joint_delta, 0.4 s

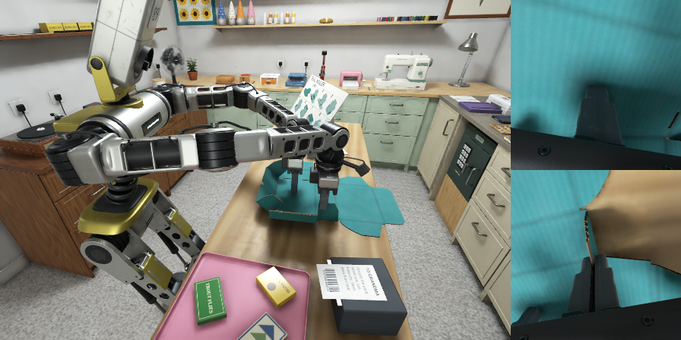R joints 96 1 -111 35 -70 83 -142, 598 -73 58, 0 0 -100, -10 -100 0, 2. L joints 91 21 -101 72 -77 71 -137, 524 59 15, -1 -21 -98, -10 -97 21, 0. Torso joints 376. Base. Camera 465 -660 514, -9 86 -51, 100 9 -2

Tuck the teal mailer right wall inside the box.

R564588439758433349666498 L483493492486495491493500 T498 B500500500
